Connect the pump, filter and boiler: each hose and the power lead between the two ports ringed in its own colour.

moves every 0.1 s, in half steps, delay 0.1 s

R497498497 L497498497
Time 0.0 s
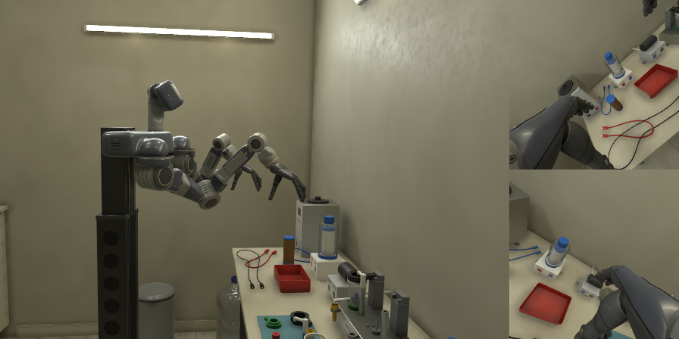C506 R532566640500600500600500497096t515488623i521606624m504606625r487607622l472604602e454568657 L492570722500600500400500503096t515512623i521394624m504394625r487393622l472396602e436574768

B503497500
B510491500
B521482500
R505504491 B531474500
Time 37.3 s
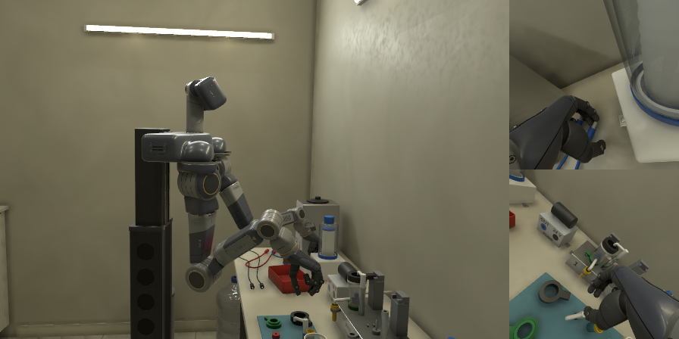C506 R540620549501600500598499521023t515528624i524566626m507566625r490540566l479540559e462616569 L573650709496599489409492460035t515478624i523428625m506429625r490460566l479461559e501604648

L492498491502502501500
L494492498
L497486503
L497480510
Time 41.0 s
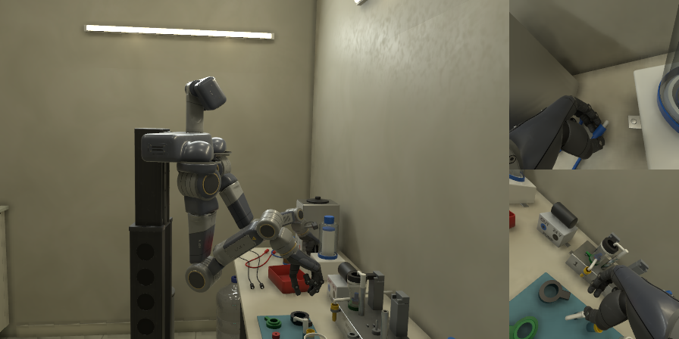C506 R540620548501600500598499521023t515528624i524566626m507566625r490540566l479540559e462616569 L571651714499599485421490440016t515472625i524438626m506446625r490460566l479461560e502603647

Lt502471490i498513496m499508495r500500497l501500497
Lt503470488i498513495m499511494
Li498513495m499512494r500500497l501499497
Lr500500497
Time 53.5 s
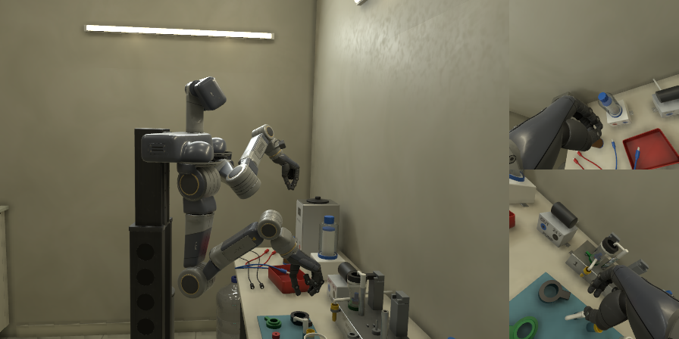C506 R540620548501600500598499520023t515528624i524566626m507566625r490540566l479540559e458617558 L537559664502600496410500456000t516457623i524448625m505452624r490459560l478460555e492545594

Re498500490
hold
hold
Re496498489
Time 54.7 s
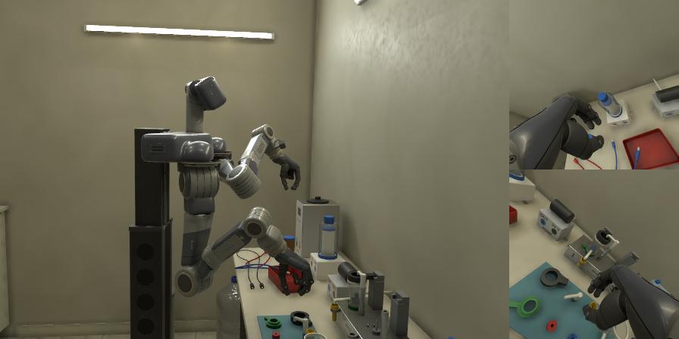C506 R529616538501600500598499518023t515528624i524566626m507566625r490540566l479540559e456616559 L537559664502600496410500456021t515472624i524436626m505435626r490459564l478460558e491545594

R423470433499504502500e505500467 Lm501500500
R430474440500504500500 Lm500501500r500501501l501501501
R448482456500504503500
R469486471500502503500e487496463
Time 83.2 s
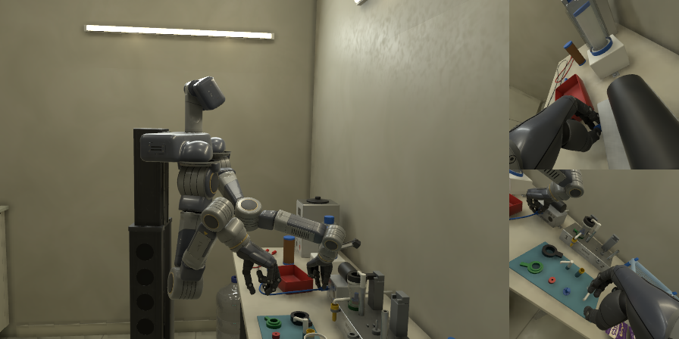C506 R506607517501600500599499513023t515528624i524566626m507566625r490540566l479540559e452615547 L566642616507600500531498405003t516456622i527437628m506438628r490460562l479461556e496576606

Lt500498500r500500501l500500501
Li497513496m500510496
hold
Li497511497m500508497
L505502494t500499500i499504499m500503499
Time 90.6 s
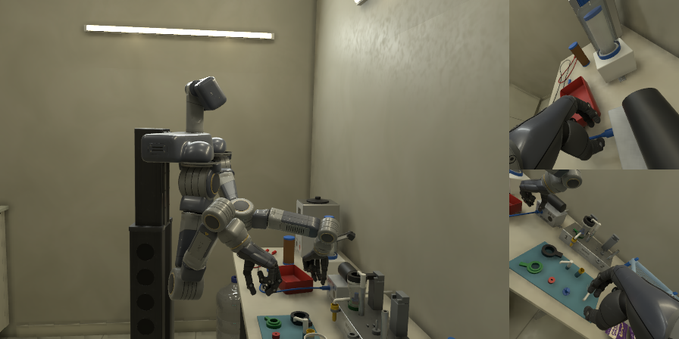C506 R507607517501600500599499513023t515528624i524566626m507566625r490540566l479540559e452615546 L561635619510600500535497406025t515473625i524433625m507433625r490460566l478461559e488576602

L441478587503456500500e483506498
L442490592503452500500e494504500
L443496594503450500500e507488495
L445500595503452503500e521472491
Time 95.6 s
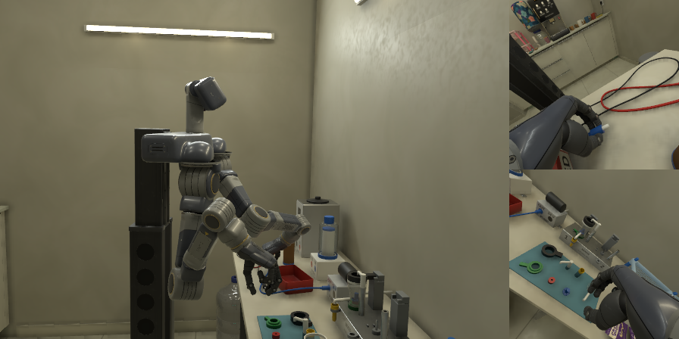C506 R507607517501600500599499513023t515528624i524566626m507566625r490540566l479540559e452615546 L519646686495597524600505501010t515466624i524441625m506440625r490459558l478459552e501583614

Li499511496
Lr499498499
hold
L497498500
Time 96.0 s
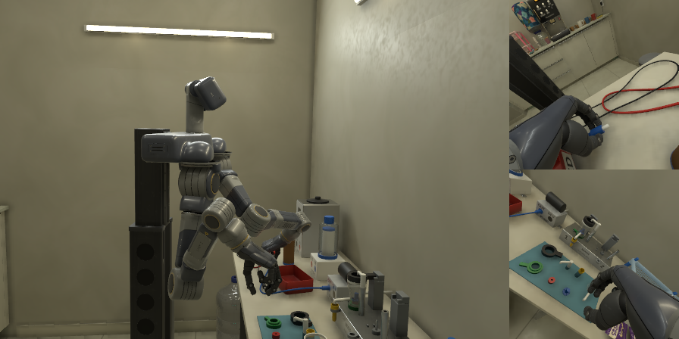C506 R507607517501600500599499513023t515528624i524566626m507566625r490540566l479540559e452615546 L519644686495597524600505501011t515466624i524441625m506440625r490458556l478458551e501582614

L501480496
L505460491498502499500
L512440489493508502500e510468485
L519426490488516505500e528442482
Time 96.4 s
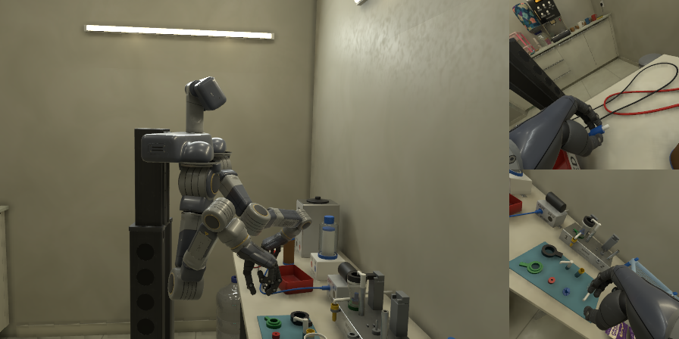C506 R507607517501600500599499513023t515528624i524566626m507566625r490540566l479540559e452615546 L520640685496597524600504501011t515466624i524442625m506440625r490457556l478458551e501581613

L528426495485524508500e533438486
L533434499484532510500t502480492m499509495e529442491
L533446499487538510500t503477491i497512496m499511495e518448489
L531460495492544509500t503474490i497513495e497468485
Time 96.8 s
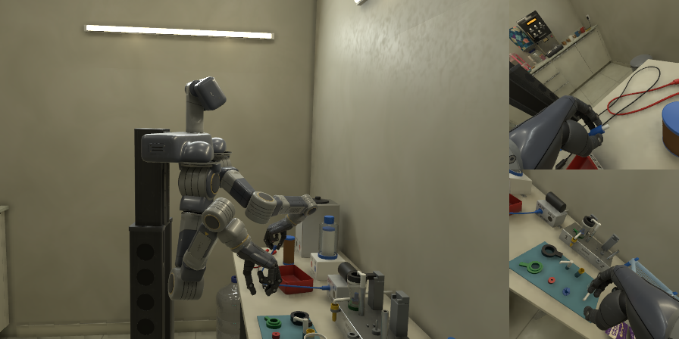C506 R507607517501600500599499513023t515528624i524566626m507566625r490540566l479540559e452615546 L526623683493599513597510479010t515466624i524441625m506440625r490457556l478458551e508565609

L526470485498546506500t503474489i497514494m500512494e471492475
L520476477502546501500e452502467
L516484472504548498500t502481493i498511496m500509496e439506463
L516490472507548495500t502482493i498510496m499508496
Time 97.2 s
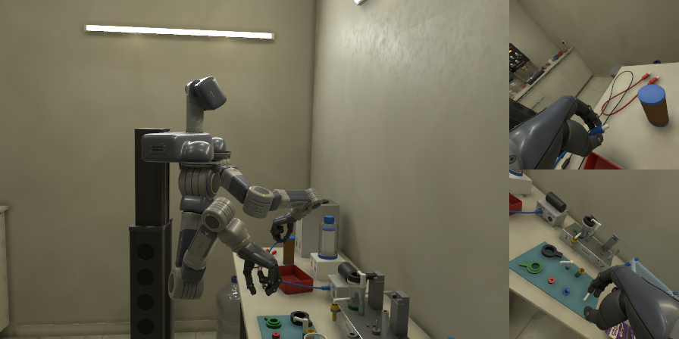C506 R507607517501600500599499513023t515528624i524566626m507566625r490540566l479540559e452615547 L532617679493599513586512450010t515466624i524442625m507440625r490457556l478458551e503564604

L519500474505548491500e430528477
L525510477503548490500
L533522483501546490500
L540530490497544492500
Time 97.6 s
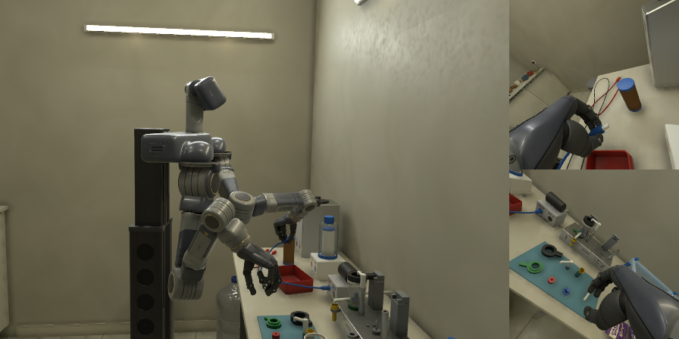C506 R507607517501600500599499513023t515528624i524566626m507566625r490540566l479540559e452615546 L538617673506598518559511420011t515467624i523441625m507441624r490457556l478458551e485571598

L548542494494544495500t502480493
L551554496491542498500t502477492i498512496m499510496e499516507
L545560499490536499500t502474490i498513495m499511495
L537560500492530501500t502473489i498514495
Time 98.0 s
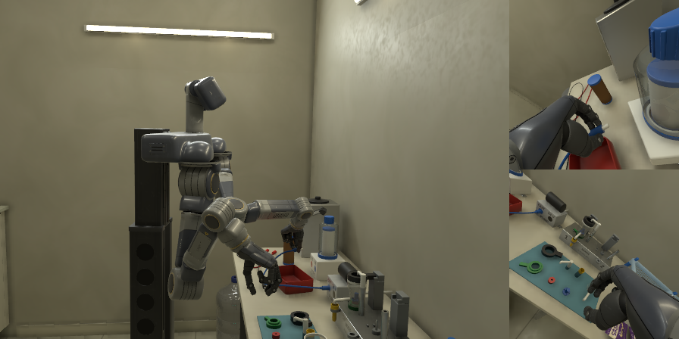C506 R507607517501600500599499513023t515528624i524566626m507566625r490540566l479540559e452615546 L548626671513599511534506406010t515466624i523441625m507441624r490457556l478458551e483574599

L522558495494522500500m499512494
L509552492494514500500
L505540491496508499500
L507530492498504499500t501481493i498510496m499508496e503506505
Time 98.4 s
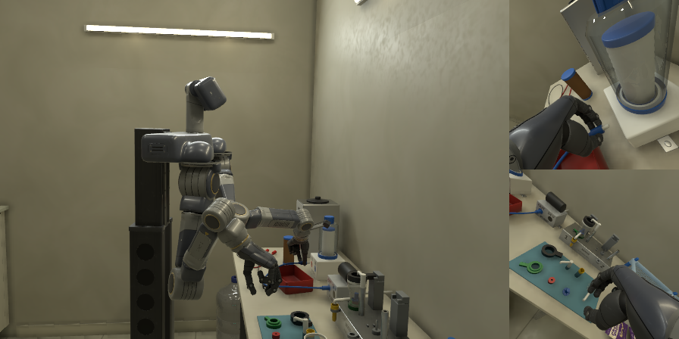C506 R507607517501600500599499513023t515528624i524566626m507566625r490540566l479540559e452615546 L554639670513599503517501401010t515466624i524441625m506441625r490457556l478458551e484579602

L510518495t501482493
L510508498t502480493i498511496
L504504501t503477491i497512495m500510496
L500502503500500500500t503475490i497513495m500511496
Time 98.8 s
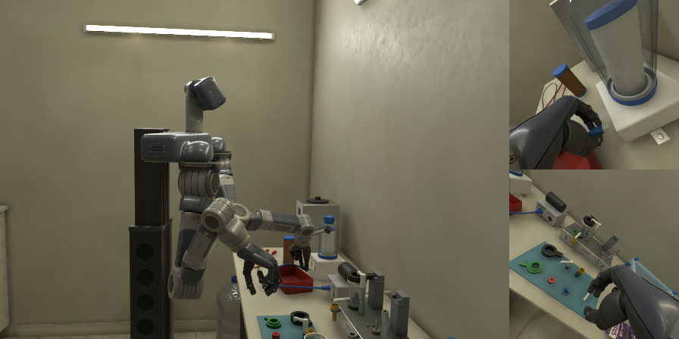C506 R507607517501600500599499513023t515528624i524566626m507566625r490540566l479540559e452615547 L556643669514599502515500401010t514466624i524442625m506441624r490457556l478458551e485580603

Lt503473489i497514494
hold
hold
hold
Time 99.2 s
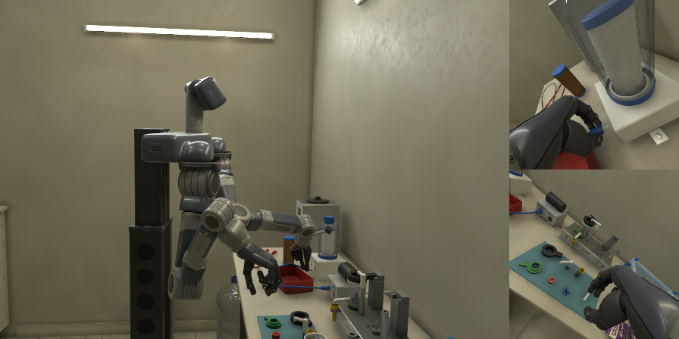C506 R507607517501600500599499513023t515528624i524566626m507566625r490540566l479540559e452615547 L557643669513599503515501401010t515466624i524442625m506441624r490457556l478458551e485580603

hold
hold
L499496502499502492500
L502492501500504484500
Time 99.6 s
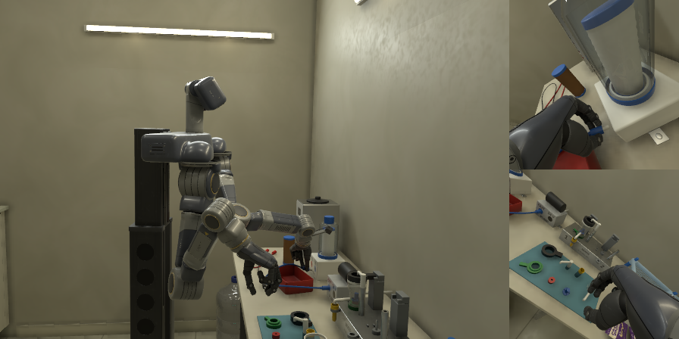C506 R507607517501600500599499513023t515528624i524566626m507566625r490540566l479540559e452615547 L557643669513599503515501401010t515466624i524442625m506441624r490457556l478458551e485580603

L505492504502504486500
L506496505502502489500t503477491i498512496m499510496
Lt502481493i498510496m499507497
hold
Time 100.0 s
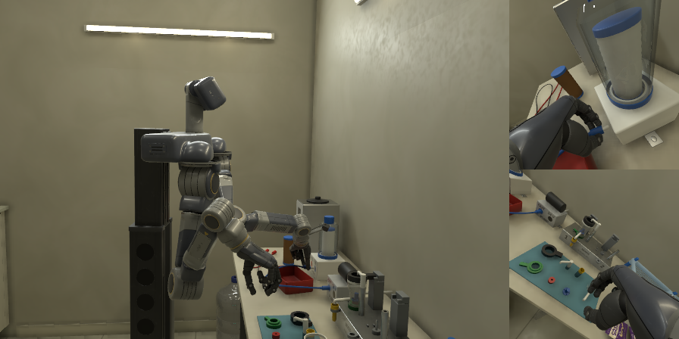C506 R507607517501600500599499513023t515528624i524566626m507566625r490540566l479540559e452615547 L558642669524597503512500401010t515466624i524442625m506441624r490457556l478458551e480582603

L499498502498500499500i498510496
hold
hold
hold
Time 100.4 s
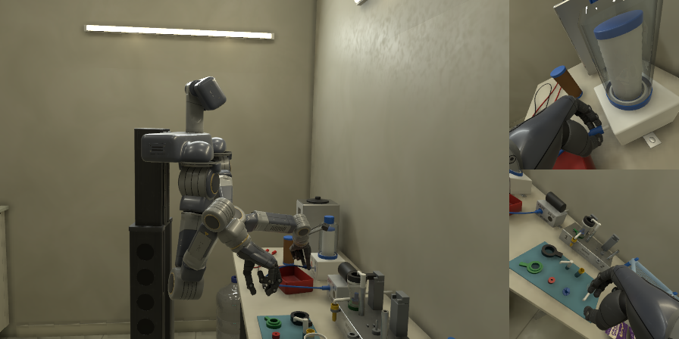C506 R507607517501600500599499513023t515528624i524566626m507566625r490540566l479540559e452615547 L558641669524597503513500401010t515466624i523441625m506441624r490457556l478458551e480582603

hold
L499502502
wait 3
L500500500500502500500
L502500501500504500500
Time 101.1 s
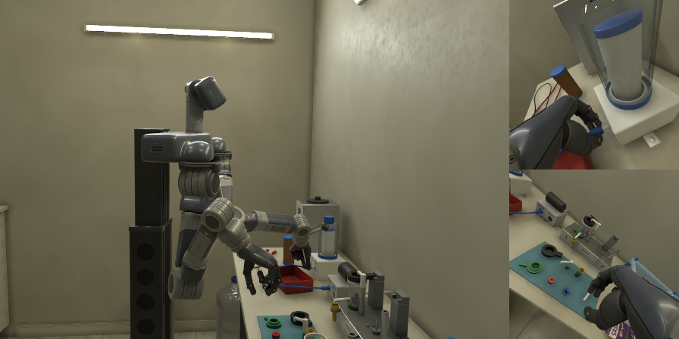C506 R507607517501600500599499513023t515528624i524566626m507566625r490540566l479540559e452615547 L558642669524597503512500401010t515466624i523441625m506441624r490457556l478458551e480582603

L503500503500504500500
L506500502
L507500501
L506502502
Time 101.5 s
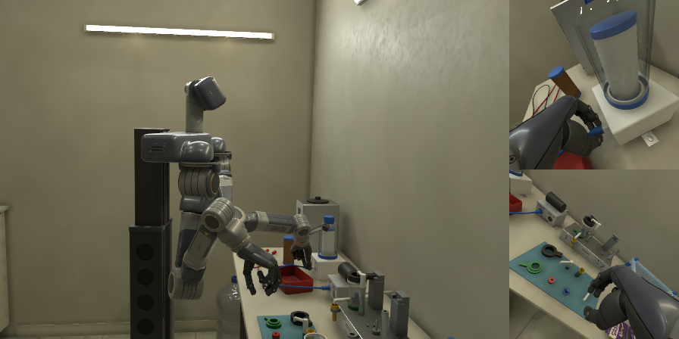C506 R507607517501600500599499513023t515528624i524566626m507566625r490540566l479540559e452615547 L560642669524597502510500401010t515466624i523441625m506441624r490457556l478458551e481582603

L506502502
hold
Lt503479492i498512495m500509496
Lt503476491i498513495m500510495
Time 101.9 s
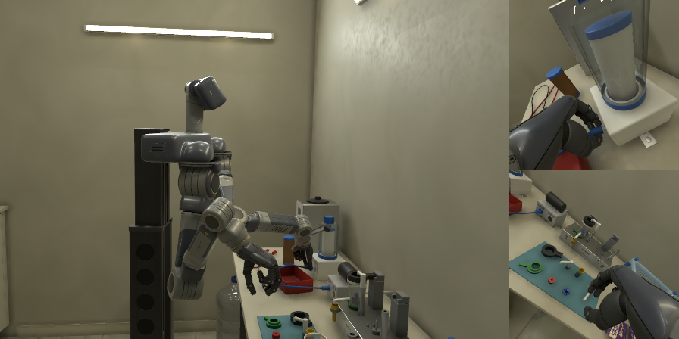C506 R507607517501600500599499513023t515528624i524566626m507566625r490540566l479540559e452615547 L560642669524597502511500401010t514466624i523441625m505441624r490457556l478458551e482582603

Lt504474489i498515494m500512494
L502500501m500511495
L502502501
L504504501
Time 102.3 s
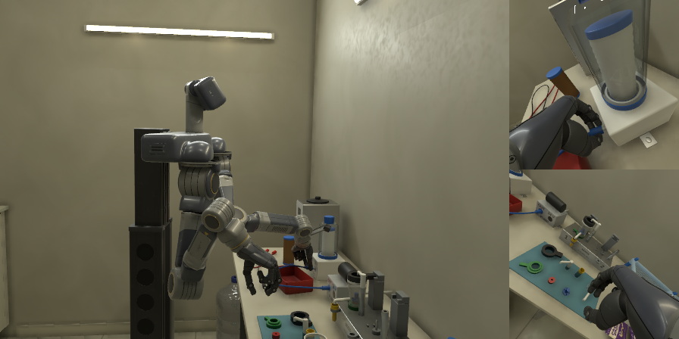C506 R507607517501600500599499513023t515528624i524566626m507566625r490540566l479540559e452615546 L560642669524597502511500401010t514466624i524442625m506441624r490457556l478458551e482582604

L506504500
L507504501
L507506501
L507506501
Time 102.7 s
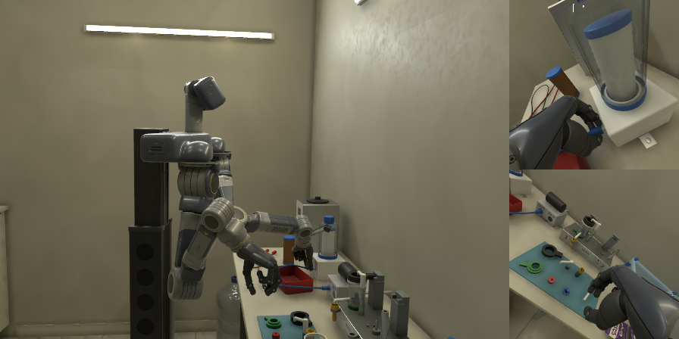C506 R506607517501600500599499513023t515528624i524566626m507566625r490540566l479540559e452615547 L561643669524597503511500401009t514466624i524442625m507441624r490457556l478458551e483582604

hold
hold
L508506499t507463481i496519491m499517491
Lt508459477i495522490m498519490
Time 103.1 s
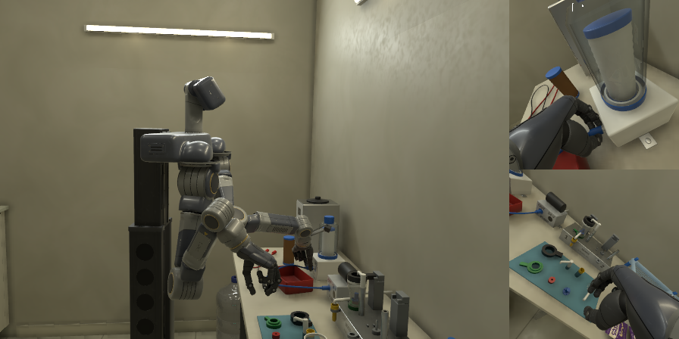C506 R506607517501600500599499513023t515528624i524566626m507566625r490540566l479540559e452615547 L561643670524597503511500401009t514466624i525443625m507441624r490457556l478458551e483583604

L513506498t508457476i494523489m497521489
L514506496
L515506495t509457475
L517506496
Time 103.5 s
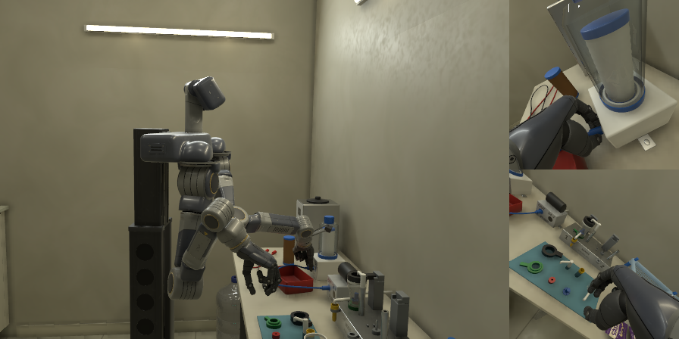C506 R506607517501600500599499513023t515528624i524566626m507566625r490540566l479540559e452615547 L562643670524597503511500401009t512466624i523443625m509441624r490457556l478458551e484583604

hold
Lt509457475i496522490m496520489
hold
hold
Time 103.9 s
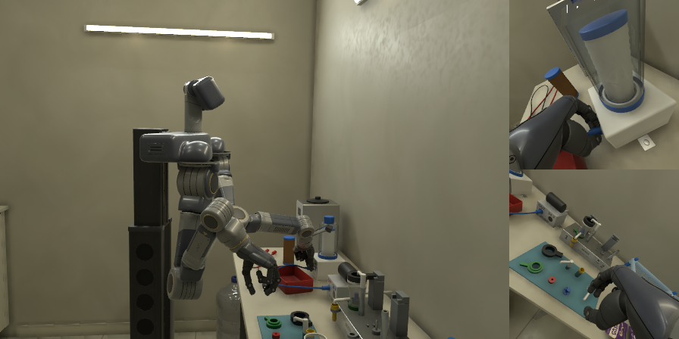C506 R506607517501600500599499513023t515528624i524566626m507566625r490540566l479540559e452615547 L562643670523597503512500401008t512465624i525443625m509441624r490457556l478458551e484583605

L512504495t504476491i497511496m498511496
L511504496t500499500i498500500m500501500
L507504498t500501500i499498500m500499500
L504504498t501502500i499497500m500497500
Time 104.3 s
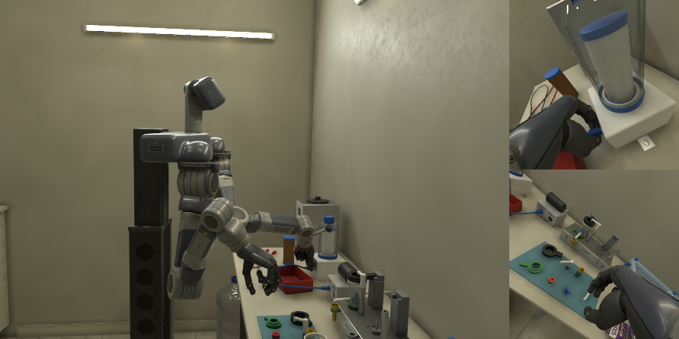C506 R506607517501600500599499513023t515528624i524566626m507566625r490540566l479540559e452615546 L562643670524597503511500401012t510467624i524442625m509440625r490457556l478458551e484583605

L498502499t501503499i500496499m500496499
L494502500500500500500t502506500i500493500m500494500r500501502l500501501
L493502499498490509500t503505500i500493500m499495500r501503503l501503503e518486497
L491502498497480516500t503503501i500494501m498498501r500501505l501502505
